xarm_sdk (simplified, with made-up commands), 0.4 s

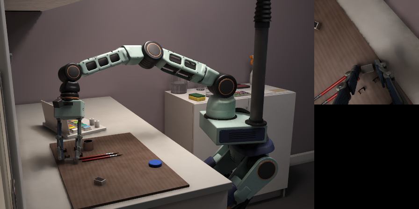R 674 312 40, 4 34 -94, 99 -11 0, 43. Base. Camera 534 1446 482, -14 -96 -24, -99 15 -1
arm.set_servo_cartesian([674.0, 312.4, 40.3, 179.9, -19.8, 83.9])
arm.set_gripper_position(263)
base.move(0.0, 0.0, 0.0)

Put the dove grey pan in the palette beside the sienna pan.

arm.set_servo_cartesian([673.9, 312.4, 40.5, 179.9, -19.8, 83.9])
arm.set_gripper_position(120)
